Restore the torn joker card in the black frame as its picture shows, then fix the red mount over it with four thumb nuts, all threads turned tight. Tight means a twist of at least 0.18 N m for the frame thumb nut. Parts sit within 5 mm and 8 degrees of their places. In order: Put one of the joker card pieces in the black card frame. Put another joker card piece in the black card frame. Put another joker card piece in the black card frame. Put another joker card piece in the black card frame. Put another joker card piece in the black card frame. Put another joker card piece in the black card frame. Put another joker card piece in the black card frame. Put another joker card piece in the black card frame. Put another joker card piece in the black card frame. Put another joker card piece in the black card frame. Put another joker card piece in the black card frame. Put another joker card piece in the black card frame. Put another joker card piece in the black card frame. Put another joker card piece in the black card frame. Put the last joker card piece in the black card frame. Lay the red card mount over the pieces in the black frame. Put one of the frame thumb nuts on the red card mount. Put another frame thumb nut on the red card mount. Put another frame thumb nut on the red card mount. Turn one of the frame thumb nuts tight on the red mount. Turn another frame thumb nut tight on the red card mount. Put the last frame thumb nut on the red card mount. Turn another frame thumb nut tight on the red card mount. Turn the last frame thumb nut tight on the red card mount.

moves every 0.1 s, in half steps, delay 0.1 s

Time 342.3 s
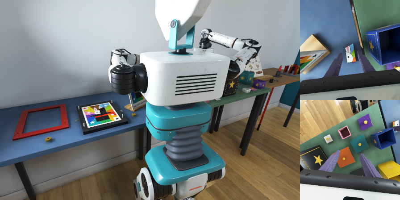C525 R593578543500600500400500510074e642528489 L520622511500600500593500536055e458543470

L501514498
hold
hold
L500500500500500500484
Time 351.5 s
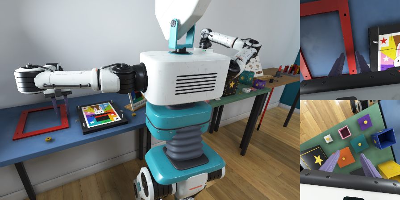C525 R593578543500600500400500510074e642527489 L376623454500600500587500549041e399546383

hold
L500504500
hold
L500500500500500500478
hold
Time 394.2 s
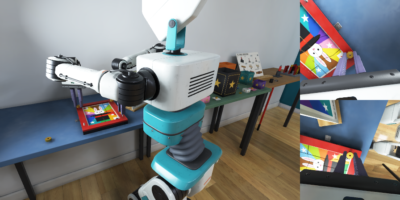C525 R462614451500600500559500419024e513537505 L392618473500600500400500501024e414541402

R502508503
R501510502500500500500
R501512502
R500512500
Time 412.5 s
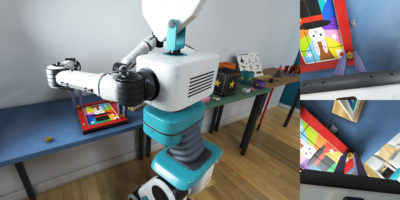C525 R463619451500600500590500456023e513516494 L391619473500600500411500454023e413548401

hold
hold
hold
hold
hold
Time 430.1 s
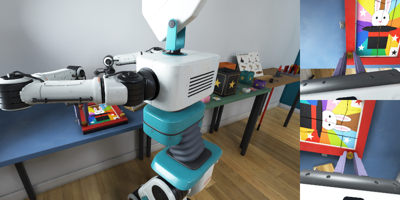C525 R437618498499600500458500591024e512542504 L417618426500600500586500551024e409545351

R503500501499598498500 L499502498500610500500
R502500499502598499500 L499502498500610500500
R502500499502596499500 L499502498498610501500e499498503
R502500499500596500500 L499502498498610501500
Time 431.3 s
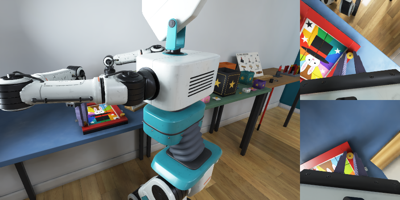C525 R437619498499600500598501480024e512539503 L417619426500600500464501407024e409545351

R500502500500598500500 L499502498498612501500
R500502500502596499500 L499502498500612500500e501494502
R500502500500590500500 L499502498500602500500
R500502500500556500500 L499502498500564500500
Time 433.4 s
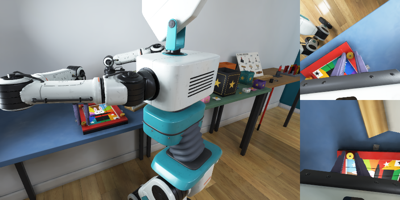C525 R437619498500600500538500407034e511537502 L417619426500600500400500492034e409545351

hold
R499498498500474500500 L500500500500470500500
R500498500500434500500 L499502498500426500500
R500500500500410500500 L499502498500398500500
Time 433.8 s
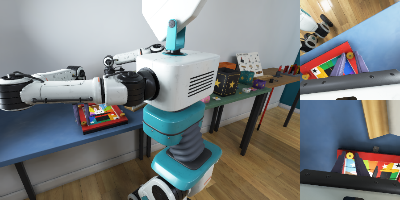C525 R437619498500600500551500414033e511537502 L417619426500600500403500476033e409545351

R498502501500404500500 L500502500500388500500
R500500500500402500500 L500500500500388500500e500498504
R500500500502400499500 L500500500500388500500
R500500500500402500500 L500500500500388500500
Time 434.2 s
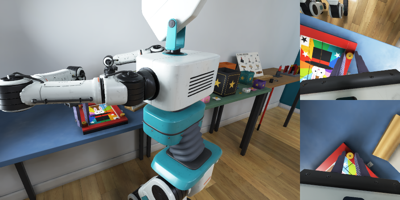C525 R437619498500600500595500470033e511539502 L417619426500600500453500412033e409546351

R499502498500402500500 L500502500500388500500e500498500
R501500502501402502500 L500500500500388500500
R500500500500402500500 L500500500500388500500
R500500500500402500500 L500500500500388500500
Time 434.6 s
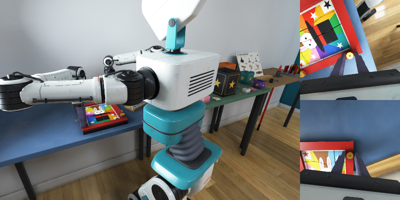C525 R437619498500600500591500542033e512540503 L417619426500600500535500406033e409545351

R499500498500402500500 L500500500500388500500e501498497
R500500500500402500500 L500500500500388500500
R500500500500402500500 L500500500500388500500
R500500500500402500500 L500500500500388500500e501496497
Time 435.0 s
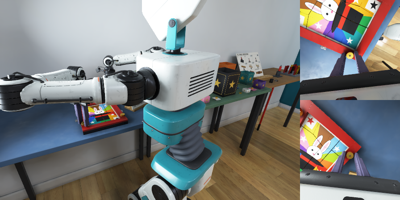C525 R437619498500600500538500592033e512542503 L417619426500600500593500464033e409546351

R500500500500402500500 L500500500500388500500
R501500502500402500500 L500498500501388502500
R501500502500402500500 L500500500500388500500
R500500500500402500500 L500502500500388500500
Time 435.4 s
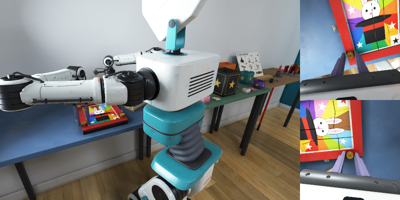C525 R437619498500600500466500594033e512543504 L417619426500600500589500546033e409546351

R500500500500402500500 L500500500500388500500e501494502
R500500500500402500500 L500500500500390500500
R500500500500402500500 L500498500500390500500
R500500500500402500500 L500500500500388500500
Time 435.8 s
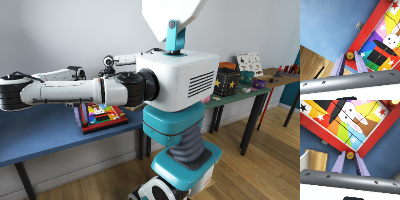C525 R437619498500600500411500546033e512544504 L417619426500600500525500597033e409545351

R500500500499402498500 L500500500500388500500
R500500500500402500500 L500500500500388500500e500498500
R499500498500402500479 L500502500500388500479
R500500500500428500500 L500500500500418500500
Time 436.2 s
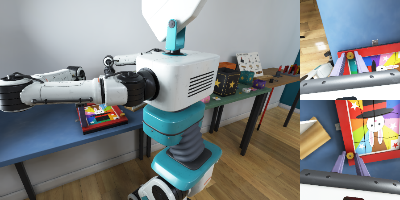C525 R437619498500600500404500474033e512545504 L417619426500600500444500583033e409546351

R500502500500468500500 L500500500500462500500
L500500500
R500500500
hold
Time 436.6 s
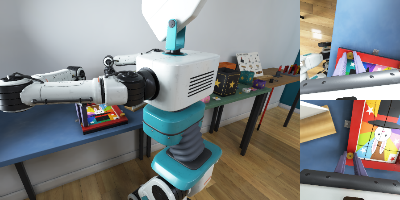C525 R437619498500600500412500452023e512545504 L417619426500600500423500564024e409546351

hold
R500500500500526500500 L500500500500530500500
R500500500500566500500 L500500500500576500500
R500500500500590500500 L500500500500604500500e501494502
R500500500500596500500e499490498 L502500499498610501500
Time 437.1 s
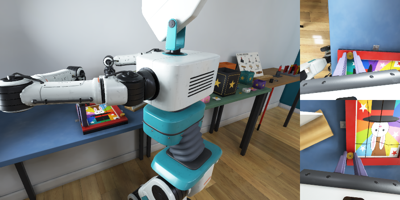C525 R437619498500600500404500474023e512545504 L417619426500600500443500582023e409546351

R500500500500598500500 L502500499500612500500
R500500500500598500500 L502500499500612500500
R500500500500598500500 L502500499500612500500
R500500500500598500500 L501500497500612500500
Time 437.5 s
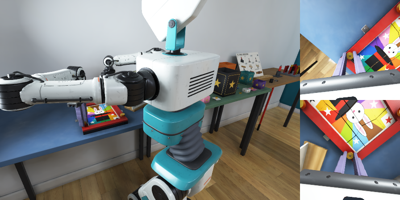C525 R437619498500600500411500545023e512543504 L417619426500600500524500597023e409545351

R500500500500598500500 L501500497500612500500
R500500500500600500500 L501500497500612500500e501498502
R500500500500600500500 L501500497500612500500
R500500500500598500500 L501500497500612500500
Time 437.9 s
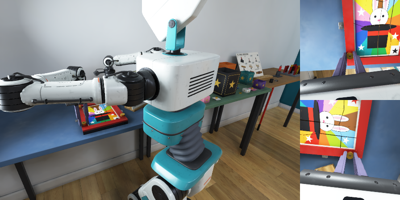C525 R437619498500600500465500594023e512543504 L417619426500600500588500547023e409546351

R500500500500598500500 L500500496500612500500
R500500500500598500500 L500500496500612500500e502494499
R500500500500598500500 L498500497498612501500
R500500500500598500500 L498500497498612501500
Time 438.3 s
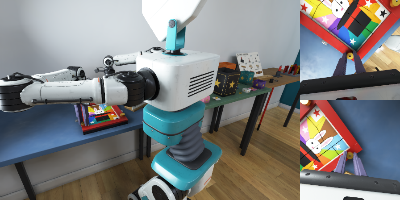C525 R437619498500600500538500593023e512542503 L417619426500600501594500465023e409545351

R500500500500598500500 L498500497498612501500
R500500500500598500500 L498500497500612500500
R500500500500598500500 L498500497500612500500e501496497
R500500500500598500500 L496500498501612502500
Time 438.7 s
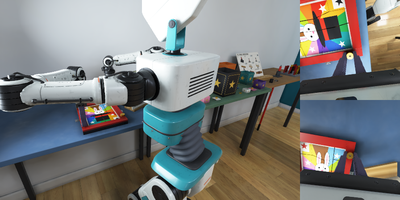C525 R437619498500600500590500543023e511541503 L417619426501600500535500406023e409546351

R500500500500598500500 L496502498501610502500
R500500500500598500500 L497502499501610502500
R500500500500598500500 L497502499501612502500
R500500500500598500500 L497502499501612502500e501496502
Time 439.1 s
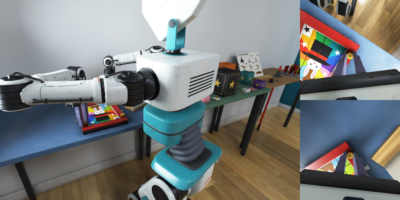C525 R437619498500600500596500471023e511540502 L417619426501600500454500411023e409546351

R500500500500598500500 L497502499501612502500
R500500500500598500500e500486496 L497502499501612502500
R500500500500572500500 L498502501500582500500
R500500500500532500500 L498502501500538500500
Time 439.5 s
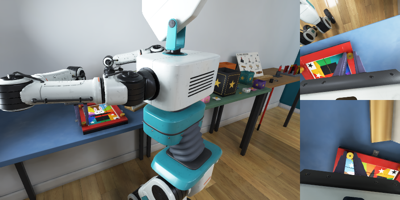C525 R437619498500600500551500414023e511538502 L417619426500600500403500476023e409546351

R500500500500508500500
hold
L500500500500500500500
hold
hold
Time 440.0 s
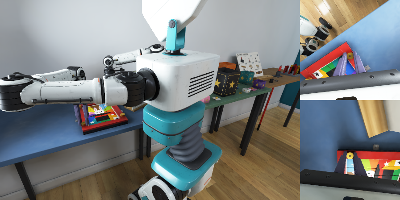C525 R437619498500600500538500407023e511538502 L417619426500600500400500493023e409546351

hold
hold
R500500500500500500510 L500500500500500500510
hold
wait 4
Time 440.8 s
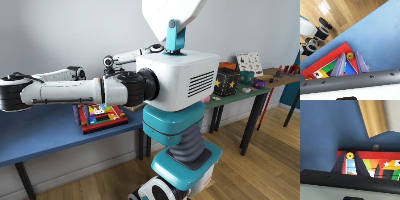C525 R437619498500600500538500407033e511538502 L417619426500600500400500493033e409546351

R500500500500482500500 L500500500500478500500
R500500500500444500500 L500500500500432500500
R500500500500416500500 L500502500500400500500
R501500502500406500500 L500500500500390500500
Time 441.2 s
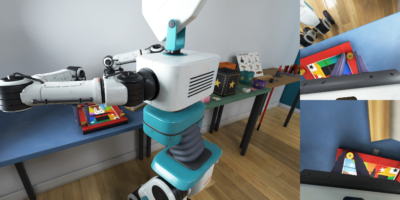C525 R437619498500600500562500421033e511538502 L417619426501600500408500460033e409546351

R500500500500404500500 L498500501500388500500e501496497
R500500500500404500500 L500500500500388500500
R500500500500404500500 L500500500500388500500
R500502500500404500500 L500500500500388500500
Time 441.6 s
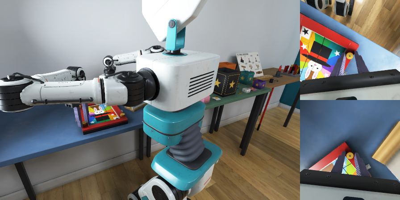C525 R437619498500600500598500482033e511540502 L417619426500600500468500405033e409546351

R500500500501404502500 L498500501500388500500
R500500500501404502500 L500500500500388500500e501496502
R500500500500404500500 L502500499500388500500
R500500500499404498500 L500500500500388500500
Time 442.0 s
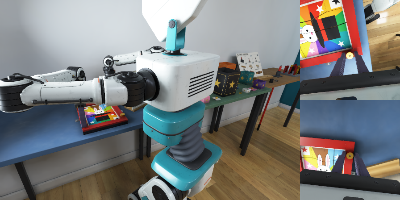C525 R437619498500600500585500552033e512541503 L417619426500600500550500413033e409546351

R500500500500404500500 L500500500500388500500
R500502500500404500500 L500500500500388500500e500498500
R500500500500406500500 L500500500500388500500
R499500498500406500500 L498500501500388500500
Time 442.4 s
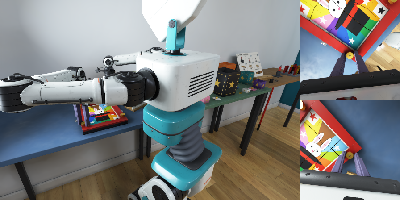C525 R437619498500600500530500596033e512542503 L417619426500600500598500480033e409546351

R500500500500404500500 L500500500500388500500
R500500500500404500500 L500500500500388500500e502494499
R500500500500404500500 L500500500500390500500
R500500500500404500500 L500500500500390500500
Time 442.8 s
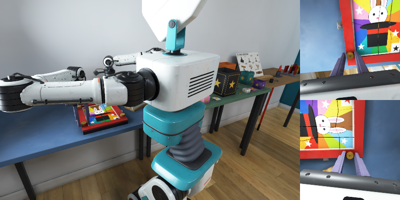C525 R437619498500600500459500591033e512543503 L417619426500600500580500560033e409546351

R500500500500404500500 L502500499500388500500
R500500500500404500500 L500500500500388500500
R500500500499404498500 L500500500500388500500e501496497
R500500500499404498500 L500500500500388500500
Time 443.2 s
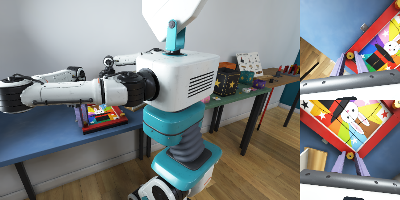C525 R437619498500600500409500541033e512544504 L417619426500600500508500600033e409547351

R500500500500404500500 L500500500500388500500
R501500502500406500500 L500500500498388501500
R500500500500424500479 L500500500498410501479
R500500500500460500500 L500500500500454500500
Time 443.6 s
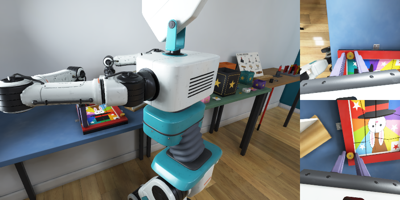C525 R437619498500600500404500472033e512545504 L417619426500600500432500574033e409547351

R500500500
L500500500500498500500
hold
hold
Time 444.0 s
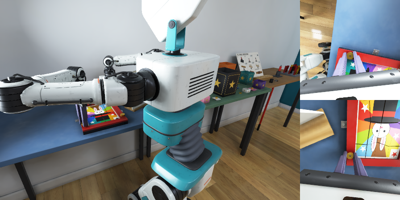C525 R437619498500600500407500462023e512545504 L417619426500600500424500564024e409547351

R500500500500518500500 L500500500500522500500
R500500500500556500500 L500500500500566500500e501494497
R500500500500586500500 L500500500500600500500
R500500500500594500500 L500500500500610500500
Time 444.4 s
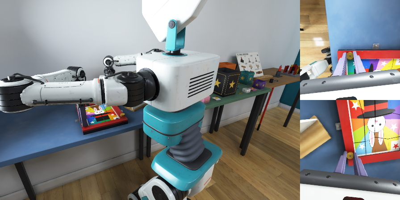C525 R437619498500600500401500489023e512545504 L417619426500600500448500586023e409546351

R500500500500596500500e499490498 L502500499500612500500
R500500500500596500500 L502500499500612500500
R500500500500596500500 L502500499500612500500
R500500500500596500500 L502500499500612500500
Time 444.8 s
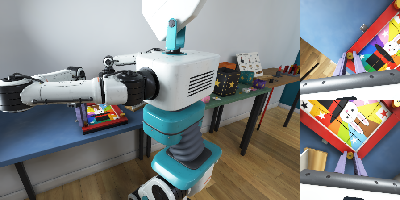C525 R437619498500600500418500558023e512544504 L417619426500600500530500595023e409546351

R500500500500596500500 L501500497500612500500
R500500500500596500500e499498498 L501500497500612500500e500494500
R500500500500596500500 L501500497500612500500
R500500500500596500500 L501500497500612500500
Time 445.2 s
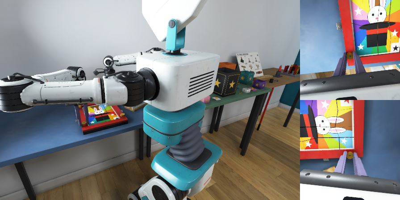C525 R437619498500600500477500597023e512543503 L417619426500600500591500541023e409546351

R500500500500596500500 L501500497500612500500
R500500500500596500500 L500500496500612500500
R500500500500596500500 L498500497500612500500e501496502
R500500500500596500500 L498500497498612501500
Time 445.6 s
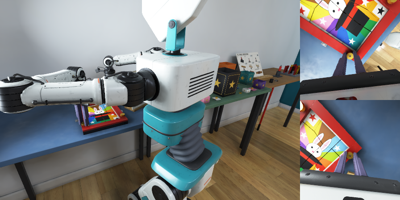C525 R437619498500600500548500588023e512542503 L417619426500600501591500459023e409547351

R500500500500596500500 L498500497498612501500
R500500500500594500500 L498500497500612500500
R500502500500594500500 L498500497501612502500e502498499
R500502500500596500500 L496500498501612502500
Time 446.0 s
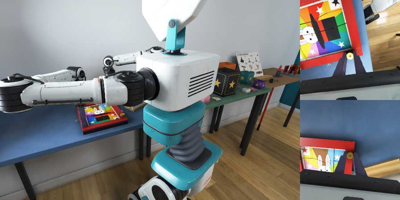C525 R437619498500600500594500535023e512541503 L417619426501600500529500404023e409547351

R500502500500596500500 L496500498499612503500
R500502500500596500500 L497502499498610501500
R500502500500596500500 L497502499500610500500e501496502
R500502500500596500500e497486495 L497502499500612500500
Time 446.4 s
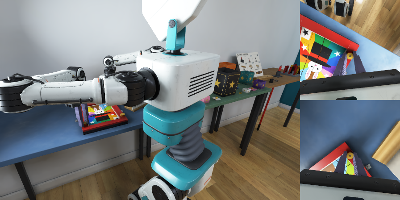C525 R437619498500600500593500464023e511540503 L417619426501600500448500414023e409547351

R500502500500596500500 L497502499501612502500
R500502500500596500500 L497502499501612502500
R500502500500578500500 L498502501500592500500
R500502500500540500500 L498502501500546500500
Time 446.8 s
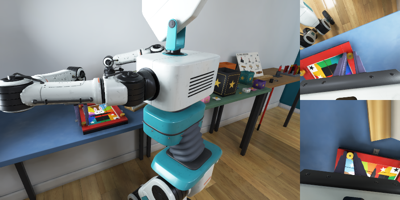C525 R437619498500600500547500412023e511538502 L417619426500600500402500480023e409546351

L498500501500512500500
hold
hold
R500502500500500500510 L500500500500500500510
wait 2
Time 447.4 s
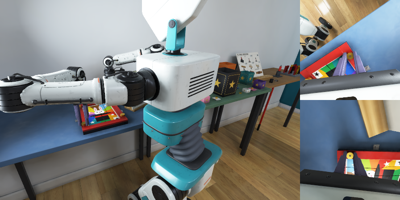C525 R437619498500600500537500407023e511538502 L417619426500600500400500492023e409546351

hold
hold
hold
R500498500500478500500 L500500500500486500500
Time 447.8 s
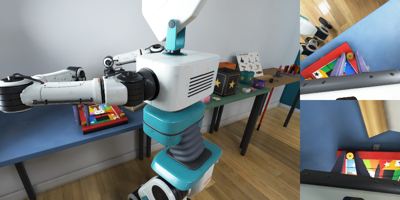C525 R437620498500600500537500407033e511538502 L417619426500600500400500492033e409546351

R500498500500432500500 L500502500500456500500
R500500500500400500500 L500502500500432500500e501494502
R500500500500388500500 L500500500500426500500
R500500500500386500500 L500498500500426500500
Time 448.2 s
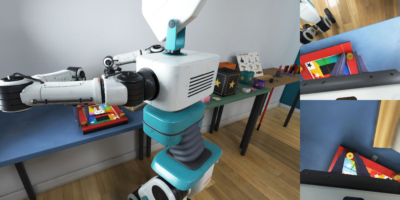C525 R437619498500600500580500440033e511539502 L417620426500600500410500457033e409546351

R501500502500386500500 L500500500500424500500
R500500500500388500500 L500500500500424500500
R500500500500388500500 L500500500500424500500
R499500498500386500500 L500500500500424500500
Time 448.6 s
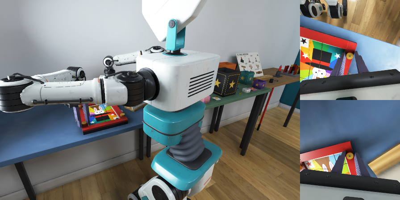C525 R437619498500600500598500521033e511540503 L417619426500600500447500415033e409546351

R500502500501386502500 L500500500500426500500
R500500500500386500500 L500500500500426500500e501496502
R500500500500386500500 L500500500500424500500
R498500501500388500500 L500500500500424500500
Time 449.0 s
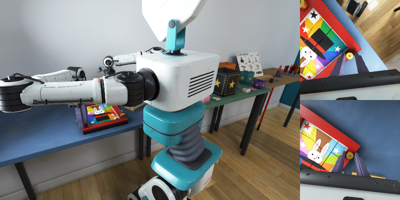C525 R437619498500600500548500588033e512542503 L417619426500600500501500400033e409546351

R500500500500388500500 L500500500500426500500
R500500500500386500500 L500500500500426500500
R500500500500386500500 L500500500500424500500e500498500
R500500500500386500500 L500500500500424500500
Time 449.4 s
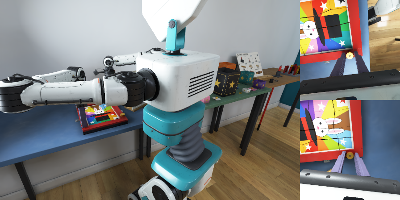C525 R437619498500600500465500594033e512543503 L417619426500600500555500417033e409547351

R500500500500386500500 L500500500500426500500
R500502500500388500500 L500502500500426500500
R500500500500388500500 L500500500500424500500e502494499
R500500500500386500500 L500500500500424500500
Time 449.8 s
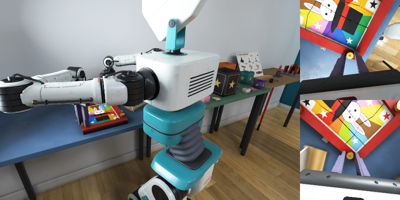C525 R437620498500600500406500535033e512544504 L417620426500600500592500460033e409547351

R500500500499386498500 L501500502500426500500
R500500500499408498479 L500500500500440500479
R500500500500454500500 L500500500500468500500
R500500500500488500500 L500500500
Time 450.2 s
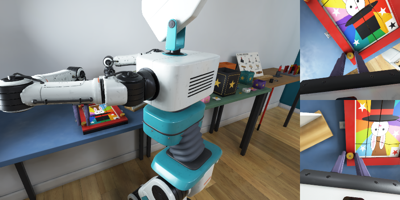C525 R437619498500600500407500464033e512545504 L417620426500600500600500507033e409546351

R500500500
hold
hold
R500500500500520500500 L500500500501514502500
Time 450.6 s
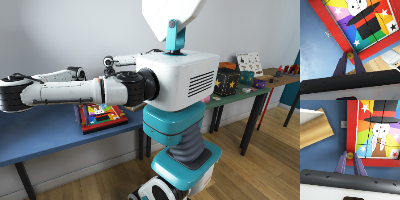C525 R437619498500600500407500462023e512546504 L417620426500600500600500508024e409546351

R500500500500562500500 L500500500501542502500
R500500500500594500500 L500500500500562500500
R500500500500604500500 L500500500500568500500
R500500500500606500500 L500500500500568500500
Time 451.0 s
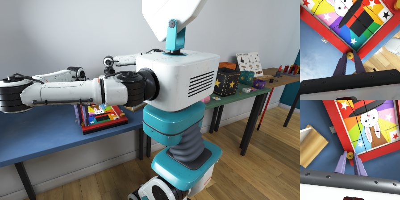C525 R437619498500600500401500512023e512545504 L417620426500600500597500475023e409547351

R500500500500606500500 L500500500500568500500e501494502
R500500500500606500500e499488498 L500500500500570500500
R500500500500606500500 L500500500500570500500
R500500500500606500500 L500500500500568500500
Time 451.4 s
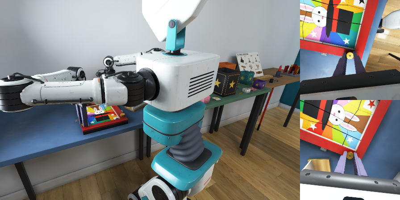C525 R437619498500600500439500579023e512544504 L417620426500600500571500430023e409546351

R500500500500606500500 L500500500500568500500
R500500500500606500500 L500500500500568500500
R500500500500606500500 L502500499500570500500
R500500500500606500500 L502500499500570500500
